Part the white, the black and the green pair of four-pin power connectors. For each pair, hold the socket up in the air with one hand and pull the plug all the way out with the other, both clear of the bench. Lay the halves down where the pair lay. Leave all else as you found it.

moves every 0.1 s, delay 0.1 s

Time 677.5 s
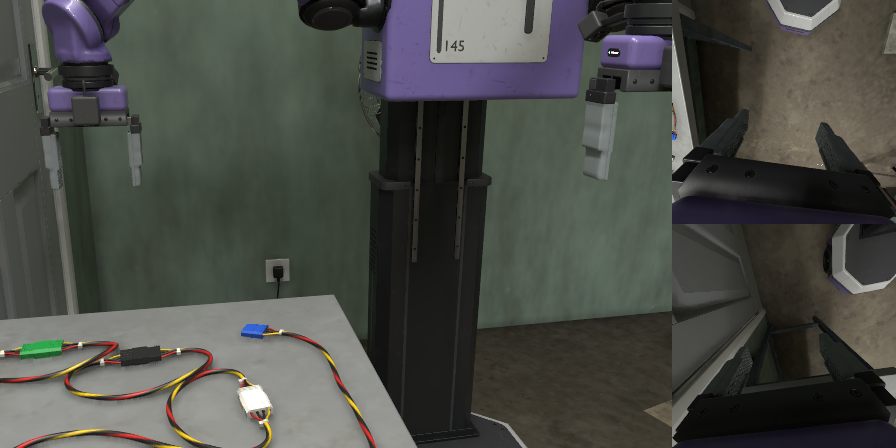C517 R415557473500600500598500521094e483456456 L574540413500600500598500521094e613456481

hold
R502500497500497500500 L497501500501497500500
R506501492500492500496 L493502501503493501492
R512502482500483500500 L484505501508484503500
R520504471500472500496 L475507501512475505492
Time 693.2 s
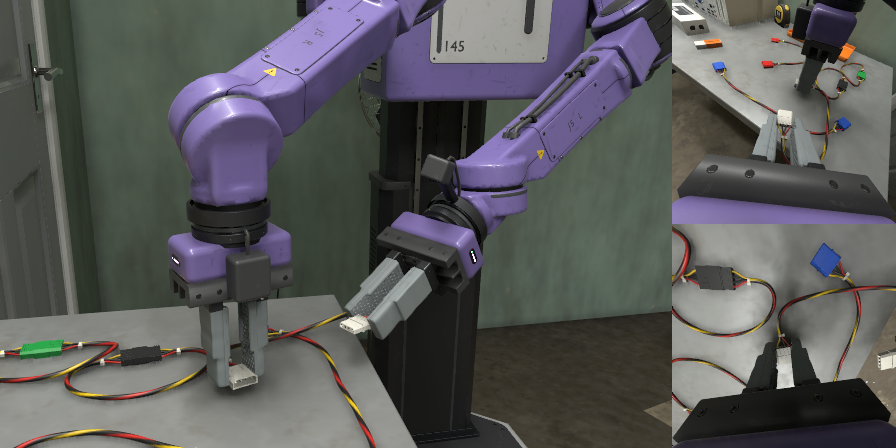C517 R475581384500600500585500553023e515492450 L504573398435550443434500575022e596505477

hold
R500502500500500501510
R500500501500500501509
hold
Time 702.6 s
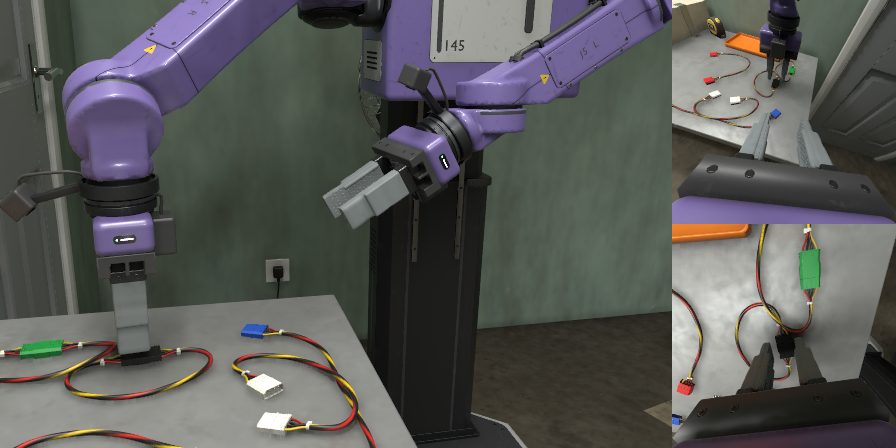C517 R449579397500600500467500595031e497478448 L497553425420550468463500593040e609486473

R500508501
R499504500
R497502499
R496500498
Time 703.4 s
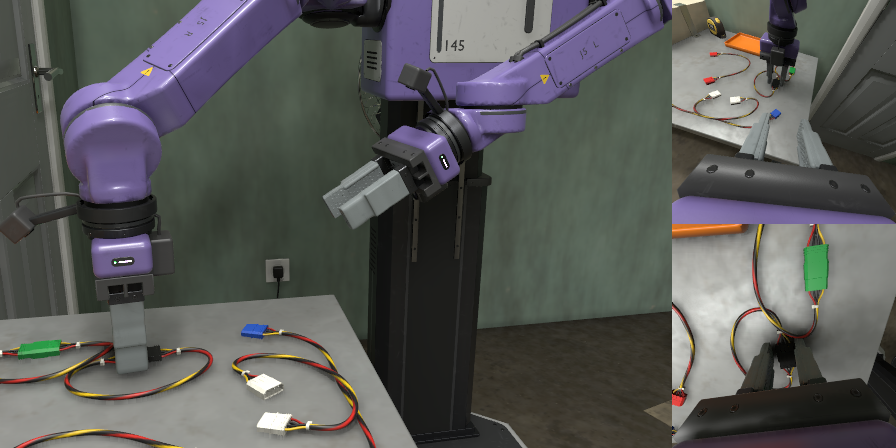C517 R447583396500600500467500594031e495482447 L497553425420550468463500593040e609486473

R498499500
hold
R499499500500500500469
R500500500
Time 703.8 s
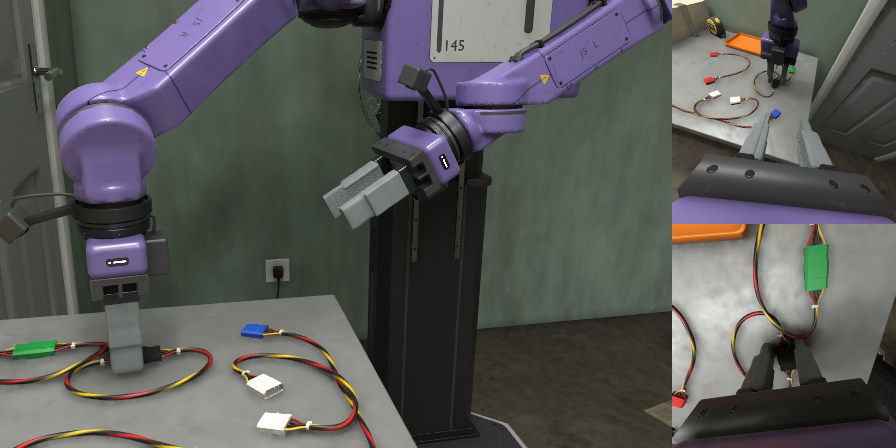C517 R446583396500600500467500594031e494482447 L497553425420550467463500593040e609486473

hold
hold
R501498500
R501494501
R503487502e503487502
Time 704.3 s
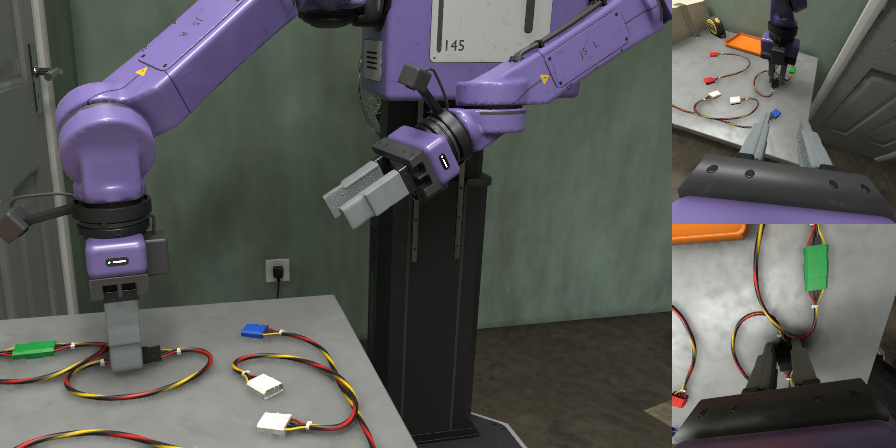C517 R446583396500600500467500594023e494482447 L497553425420550468463500593040e609486473

R506479504e507481503
R512473507e514473506
R520469513500499500500e522467509
R530470520e530464512
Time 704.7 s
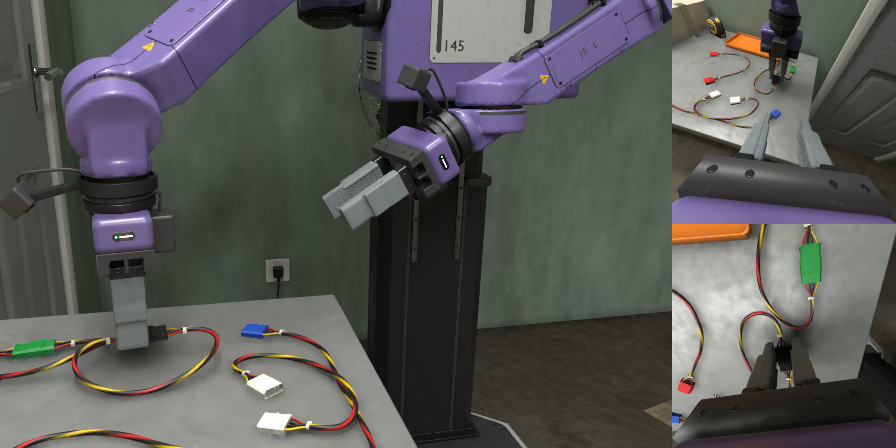C517 R449576397500600500467500594023e496477448 L497553425420550468463500593040e609486473

R541473527501498500500e538463517
R549477532501498500500e544464521 L499501500
R554479535501498500500e547466526 L497504499
R554482535501498500500e545470528 L494507498
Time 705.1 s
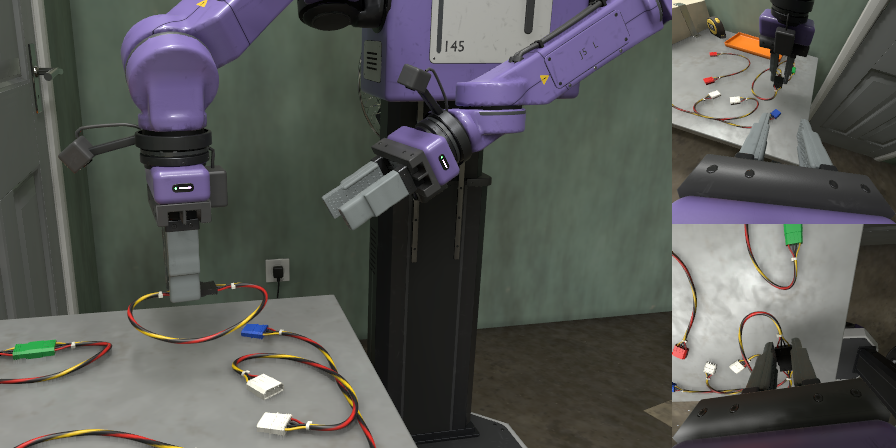C517 R461568406500600499465501594023e508465453 L497553425420550468463500593040e609486473

R549484533501498500500e539473529 L490511496
R541487528e527476525 L489511496
R530491521e515480520 L489511496
R519494513501499499500e507486513 L492508497
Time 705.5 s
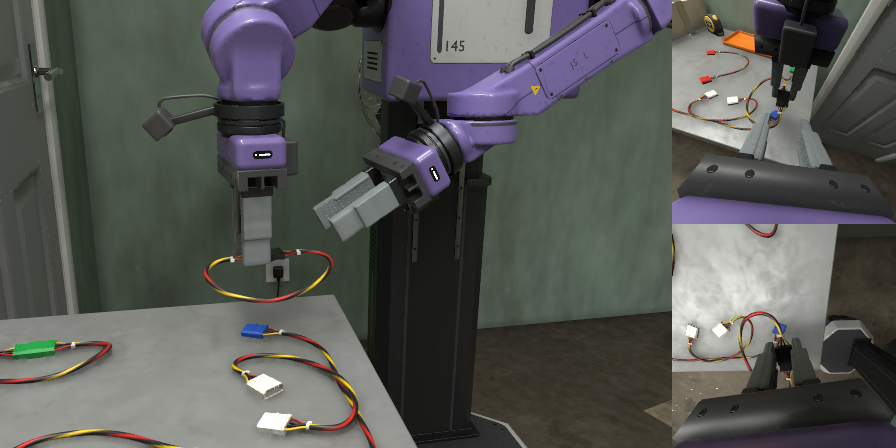C517 R477562416499600499463500593023e521455462 L494557424419550468463500593040e605489473

R510497507e502493506
hold
R502500501
hold
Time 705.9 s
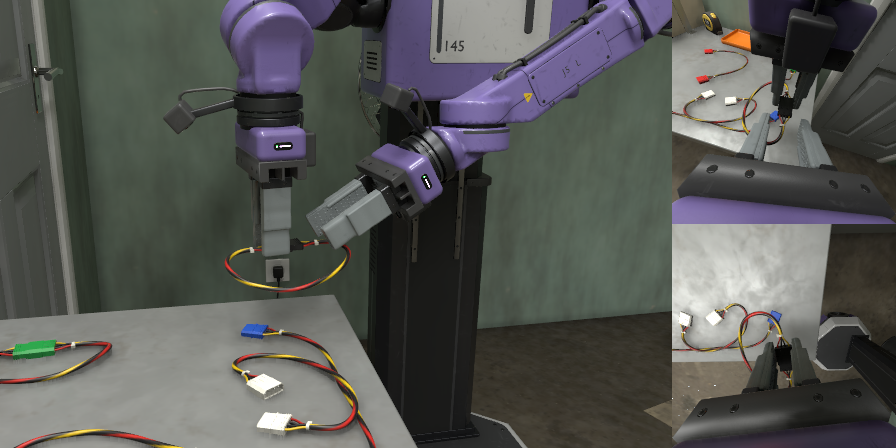C517 R480561418500600500463500593023e523451465 L493558423420550468463500593040e603491473

hold
L498501500
L496502499
L492505497
L489507495
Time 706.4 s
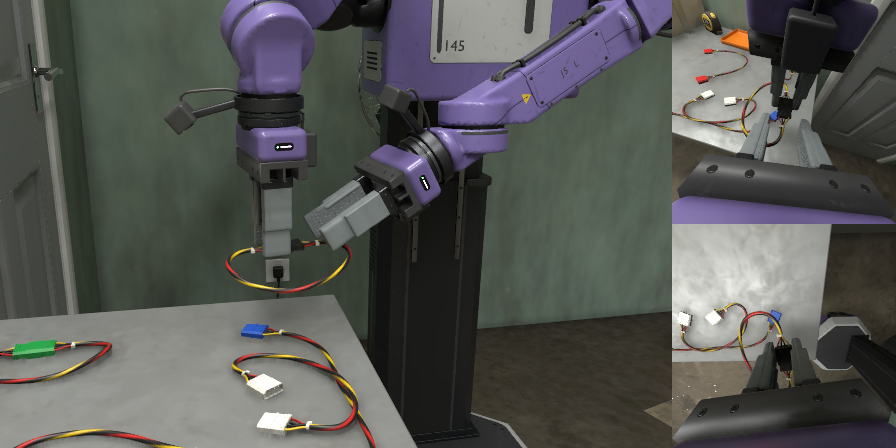C517 R480562418500600500463500593023e523452465 L492559423420550468463500593040e603491473

L487508495
L486507496
L490505496
L493503498
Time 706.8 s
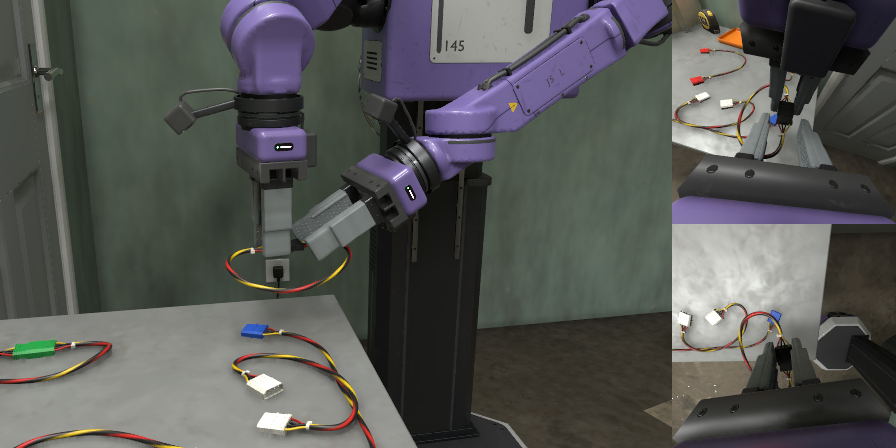C517 R480562418500600500463500593023e523452465 L487561421419550468463500593040e596495475

hold
hold
L500500500
L500500500500500500460
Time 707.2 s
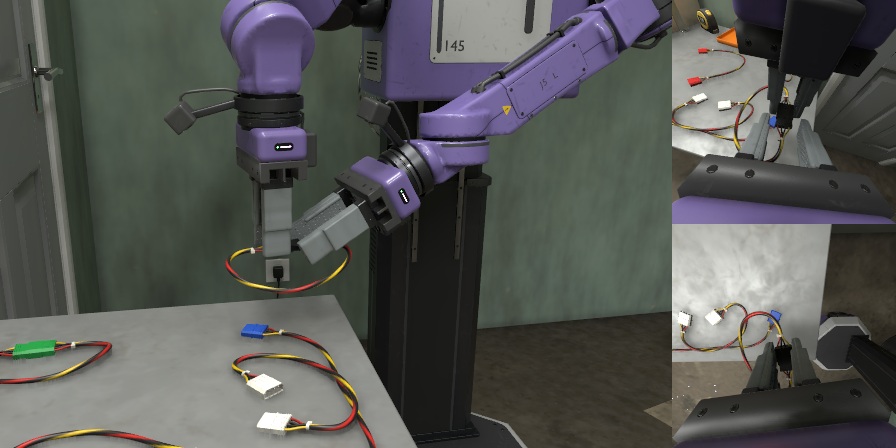C517 R480562418500600500463500593023e523452465 L486562421420550468463500593040e595495475

hold
hold
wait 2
L502500501500496500500
L503500502500493500500
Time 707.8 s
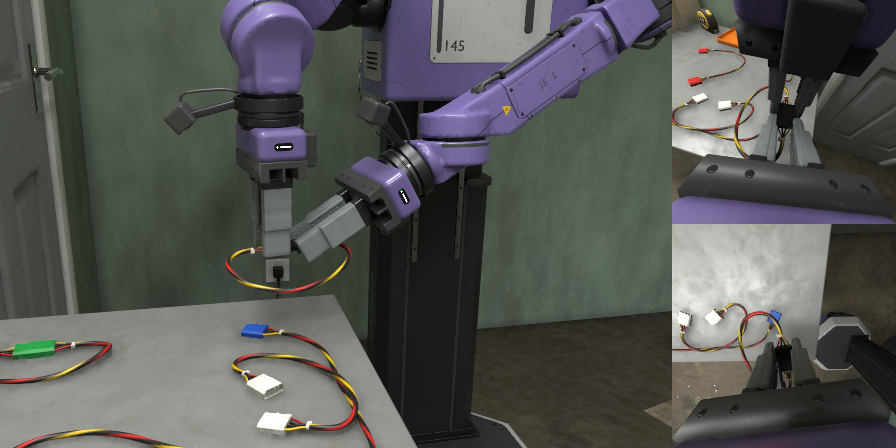C517 R480562418500600500463500593023e523452465 L486562421420550467463500593022e595495475

L504500502500493500500
L504500502
L504500501501506500500
L504500500501514500500
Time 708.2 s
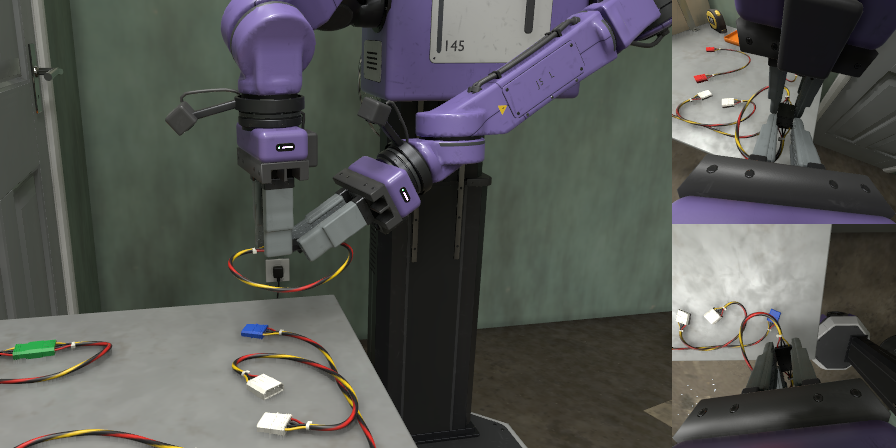C517 R481562418501600501462500593023e523451465 L487562421422550463457500590022e596494475

L504500500500514500500
L504500501500508499500
L503500502500496499500
L503500503500487499500
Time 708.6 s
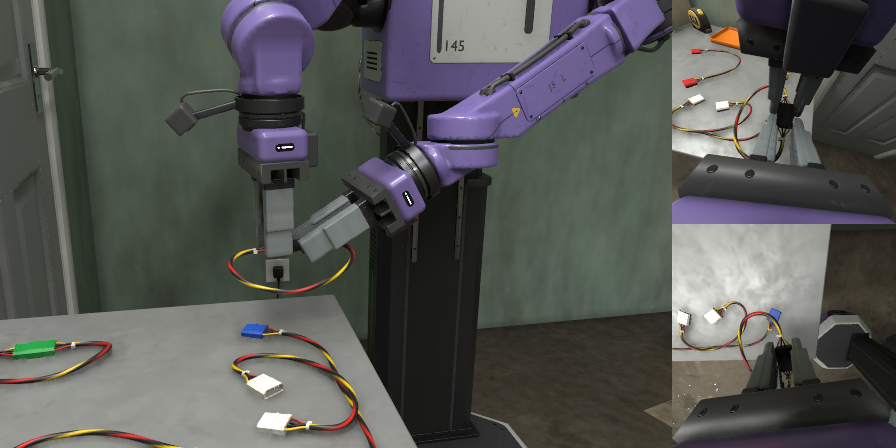C517 R481562418501600501463500593023e523451465 L488562421418550472468500595022e596495475

L503500503500486500500
L503500502500492500500
L504500501500505500500
L504500500500514500500
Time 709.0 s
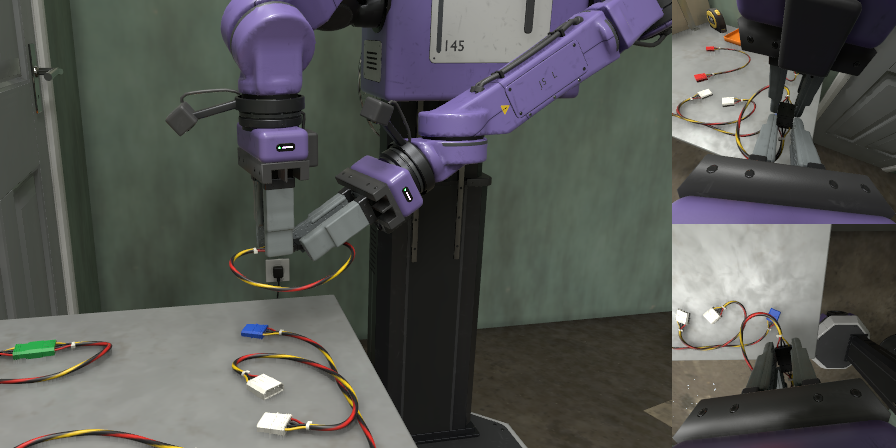C517 R481562418501600501462500593023e523451465 L488562421422550463457500590022e597494475

L504500500500514500500
L503500501500508499500
L503500502500496499500
L503500503500487499500
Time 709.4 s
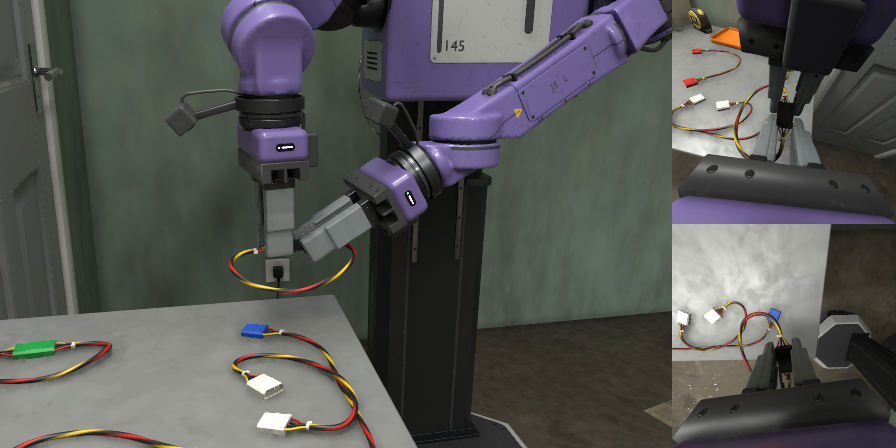C517 R481562418501600501463500593023e523451465 L488562421418549472468500595022e597496475

L503500503500486500500
L504500502500492500500
L504500501500505500500
L504500500500514499500
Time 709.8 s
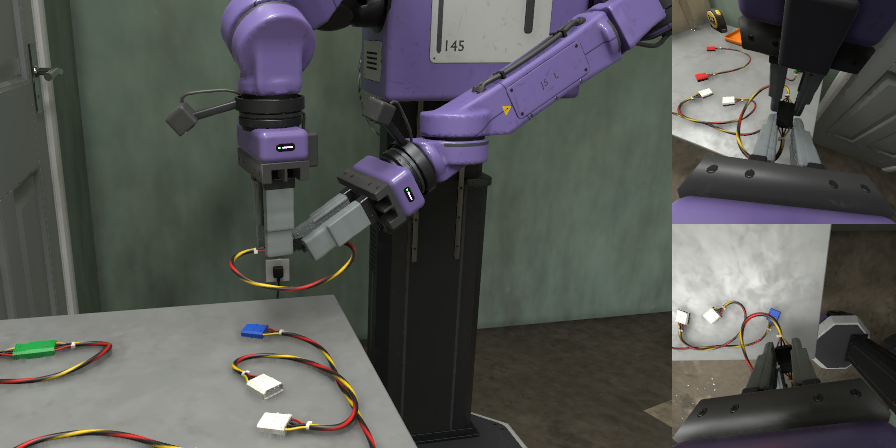C517 R481562418501600501462500593023e523451465 L488562422422549463457500590022e598494475

L504500500501514499500
L504500501500508499500
L503500502500496500500
L503500503500487500500
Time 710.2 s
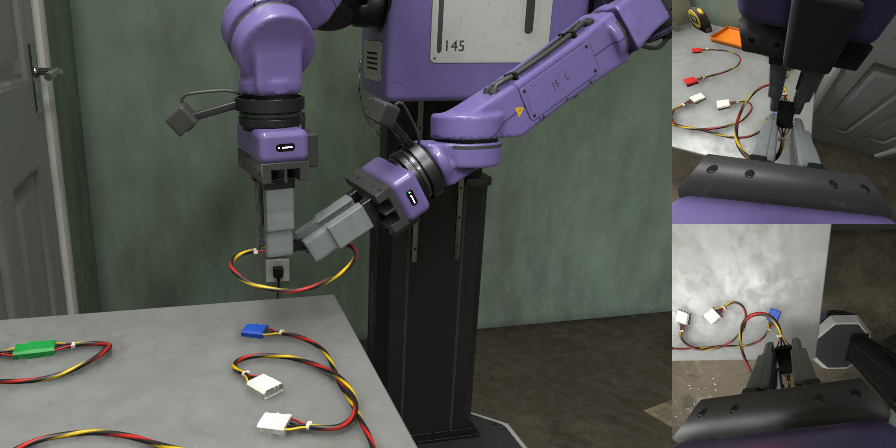C517 R481562418501600501463500593023e523451465 L489562421418550473468500595022e598495475

L503500503500486500500
L503500502500492499500
L503500501500501499500
L503500500501507499500
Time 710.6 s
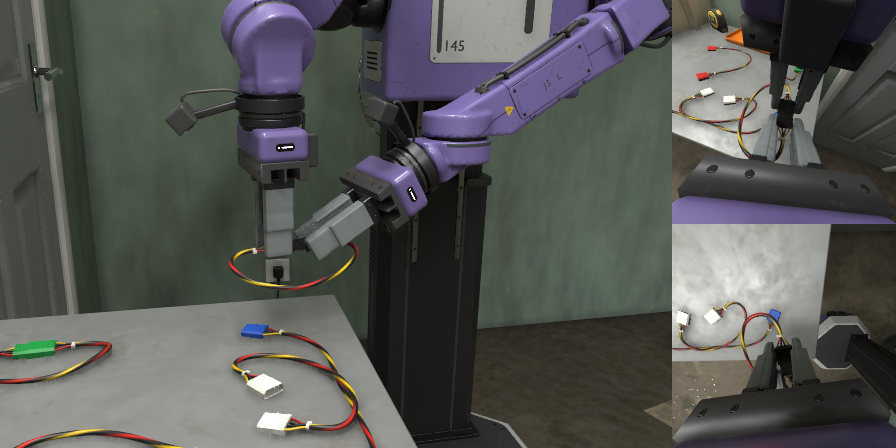C517 R481562418500600501463500593023e523452465 L489562422422549462457500590022e599494474

L502500500501507500500
L502499501
hold
L501500501
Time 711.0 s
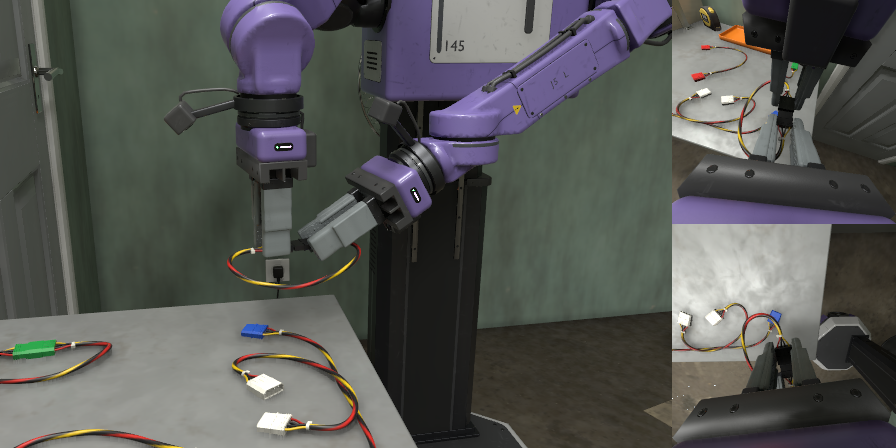C517 R480562418500600500463500593023e523451465 L490562422420550468463500593022e599494474

hold
hold
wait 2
R498500499
R494501498
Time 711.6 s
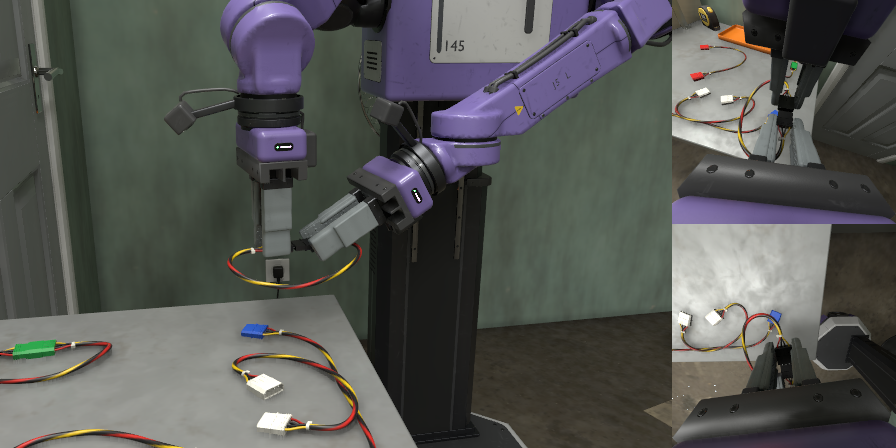C517 R480562418500600500463500593023e523452465 L490562422420550468463500593022e599494474

R489502494500497500500
R484503491500493500500
R480505486500484500500 L499501500
R478508483499475500500 L499503500
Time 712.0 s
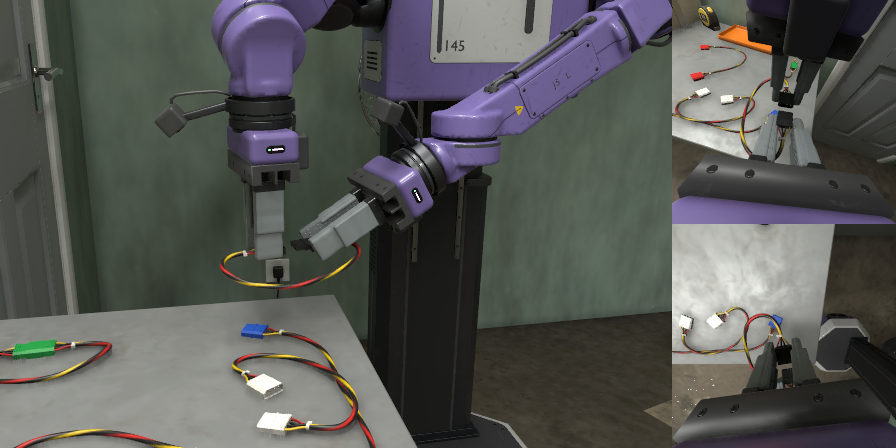C517 R478562417500600500460500592023e520452463 L490562422420550468463500593022e599494474

R478510480499465500500 L498507500
R479512478499458500500e473511485 L498510499
R480512477499454501500e482519484 L497513498
R481512477500452501500e488524484 L497516498
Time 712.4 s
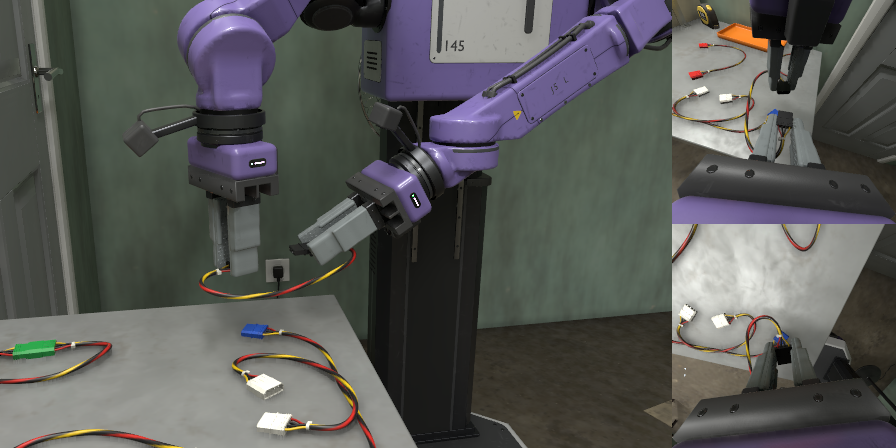C517 R471565411501600500432500573023e511454458 L490564422420550468463500593022e599496474

R481512476500451501500e489526485 L497517499
R481512476500451500500e488527486 L497518499
R481512477499451500500e486527486 L497516498
R481513477499451500500e485526488 L497515499
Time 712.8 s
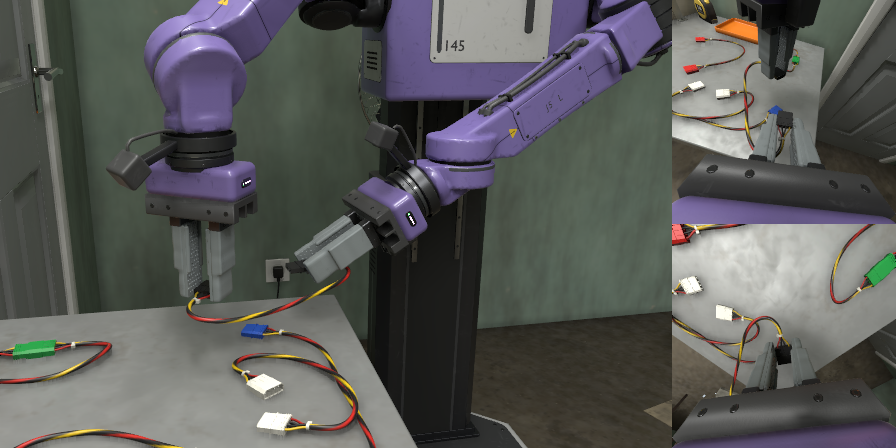C517 R464569403500600501404499527023e507463453 L489569421420550468463500593022e597501475

R481513477499452500500e486528489 L498511499
R483515479500455500500e485529490 L499508499
R485517482500462500500e486529491
R488520486499470500500e487526493
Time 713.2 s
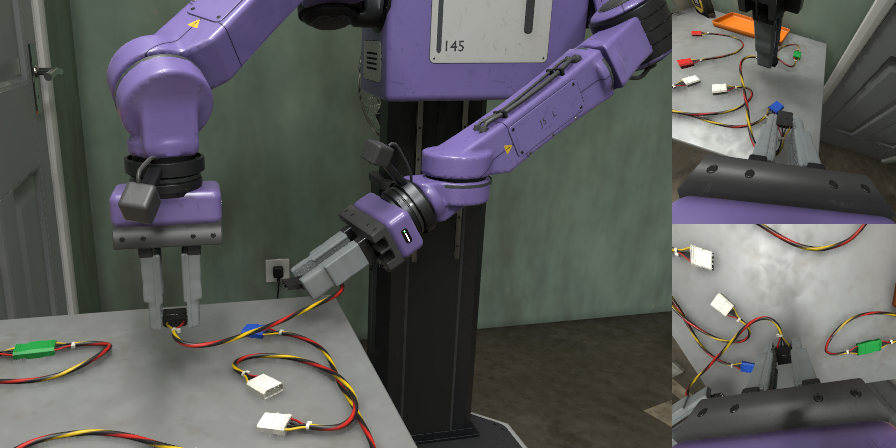C517 R458573395500600500403500474023e502472450 L488573421420550468463500593022e595505477

R492521491499480500500e490522495
R496520495499489500500e493519496
R499515498
R500510499500498500500
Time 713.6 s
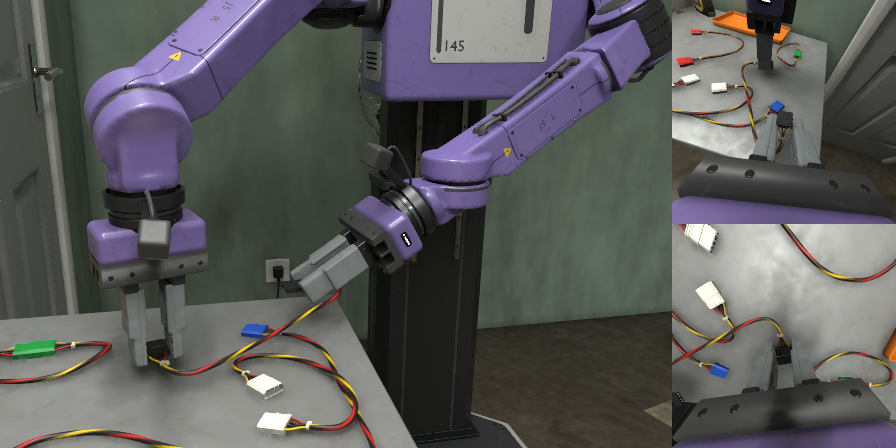C517 R455580392500600500414500449023e498480448 L487574421420550468463500593022e594505477

R500505500
R500502500500500500510
R500501500500500500509
hold
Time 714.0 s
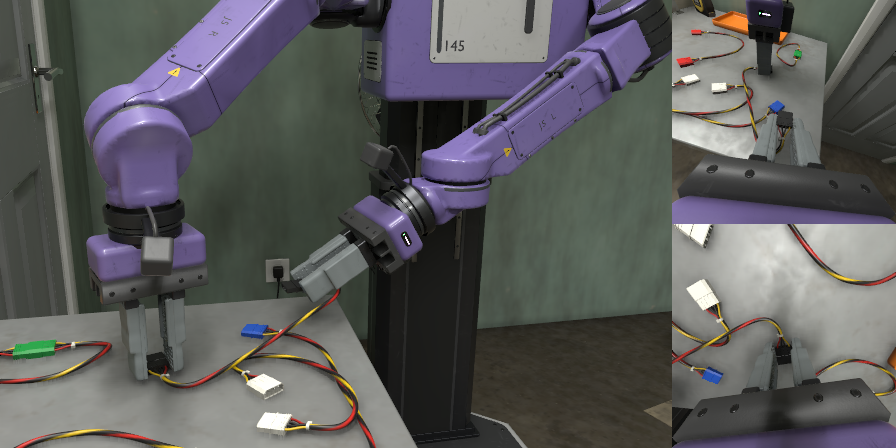C517 R455583392500600500415500447028e498482447 L488574421420550468463500593022e594505477

hold
hold
hold
R501495501500501500514
R502491502500504500500
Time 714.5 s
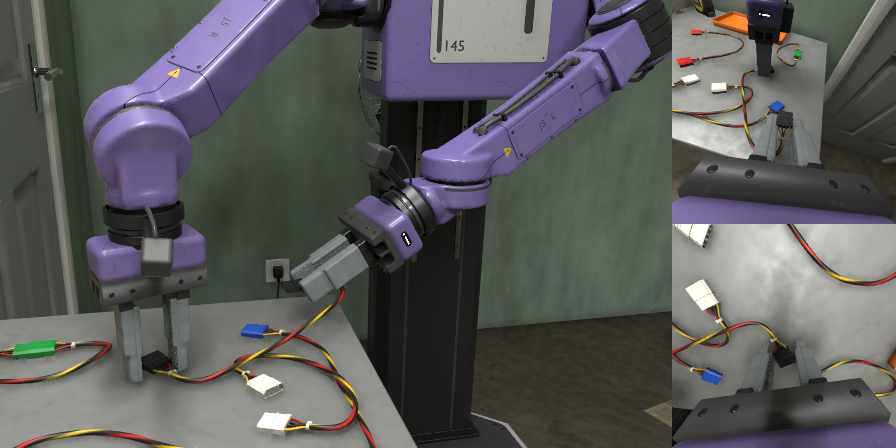C517 R455583391500600500415500447032e498482447 L488574421420550468463500593022e594505477

R505484505500510500500
R508481509500517500500
R512480514500527500500
R516482518500536500500
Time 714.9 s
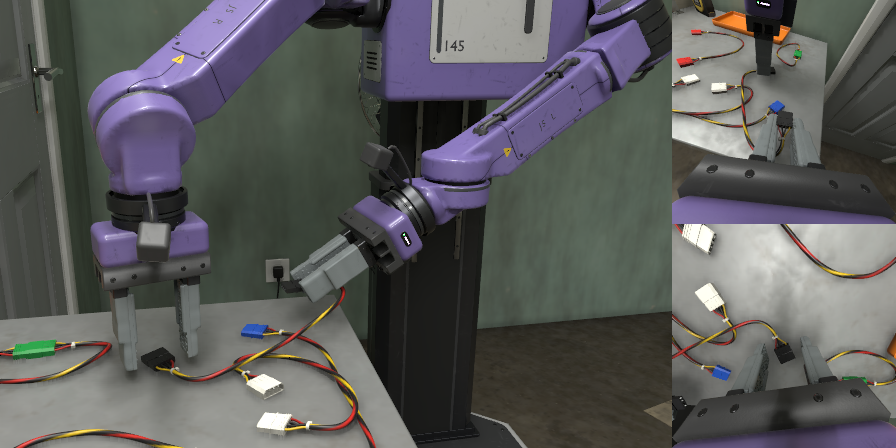C517 R456579393500600500411500455046e500479448 L488574421420550468463500593022e594505477

R518486522500545500500
R520489525500551500490
R521493527500554500500
R522494527500555500500
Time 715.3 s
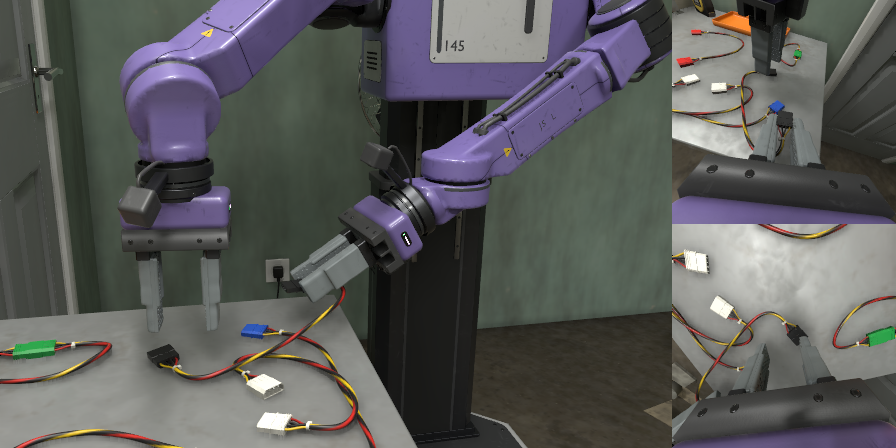C517 R461574399500600500400500499036e510474450 L488574421420550468463500593022e594505477

R522494527501555500500e531493513
R522494526501555500500e520482513
R522495526501553500500e511474513
R522497525500549500500e508472514
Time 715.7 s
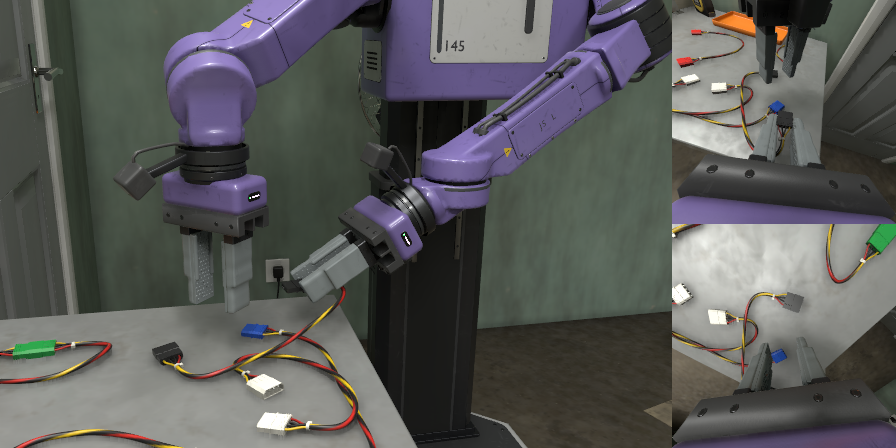C517 R468572408500600500418500557036e521471455 L488574421420550468463500593022e594505477

R523500523500540500500e508477513
R524502520500531500500e508482512
R523504516501519500500e506486509
R520506512501511500500e501488506
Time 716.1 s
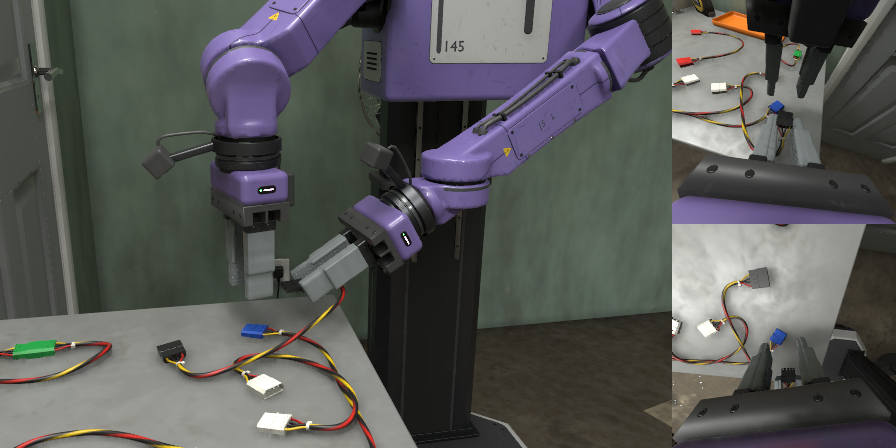C517 R476572415500600499454500589036e524463459 L487574421420550468463500593022e594505477

R515505508e498490504
R510504505e496492502
R506501502
R503500501500499499464
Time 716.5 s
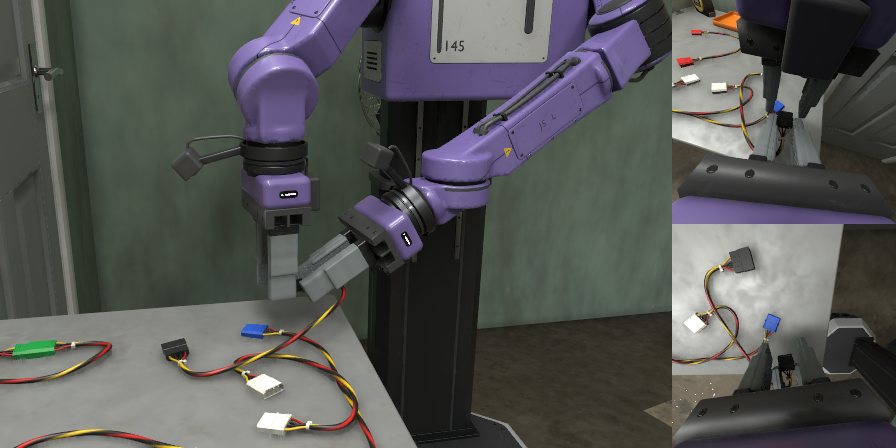C517 R481573418500600500463500593036e524460461 L488574421420550468463500593022e594505477

hold
R500500500500500500500
hold
hold
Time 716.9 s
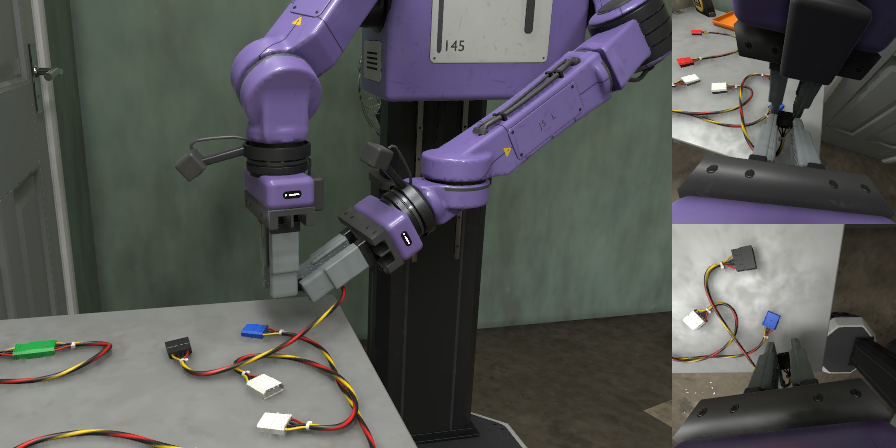C517 R482573419500600500463500593020e523459461 L488574421420550468463500593022e594505477

hold
hold
hold
hold
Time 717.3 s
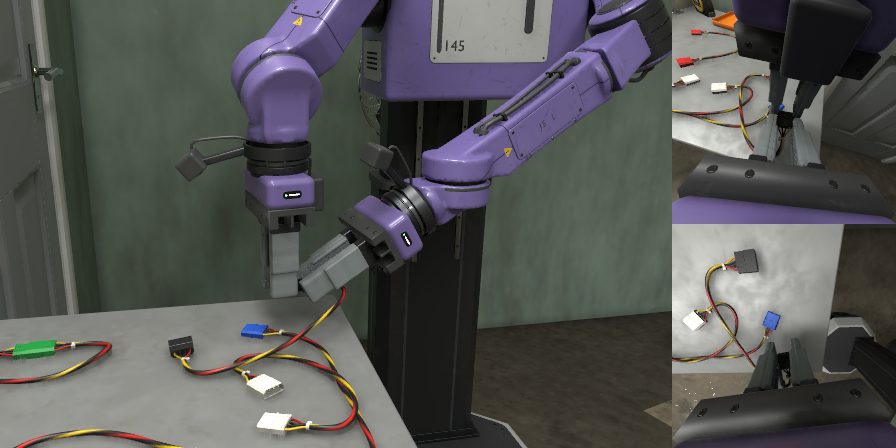C517 R482573419500600500463500593020e524459461 L488574421420550468463500593022e594505477

hold
hold
hold
hold
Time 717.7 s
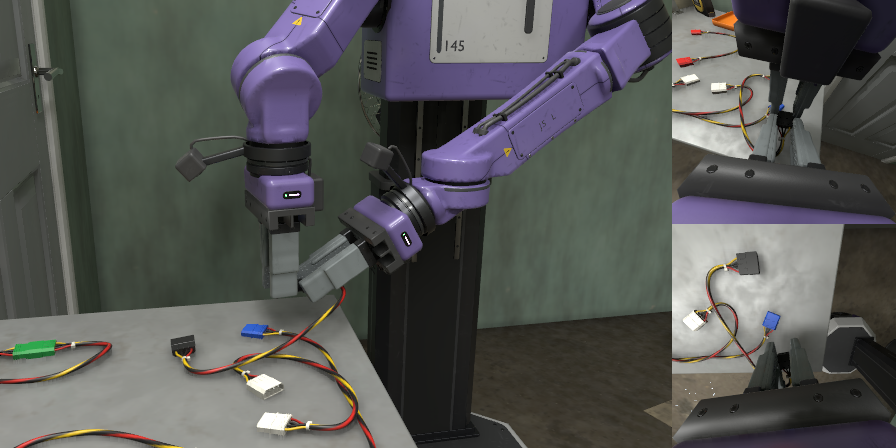C517 R482573419500600500463500593020e524459461 L488574421420550468463500593022e594505477

hold
hold
hold
hold
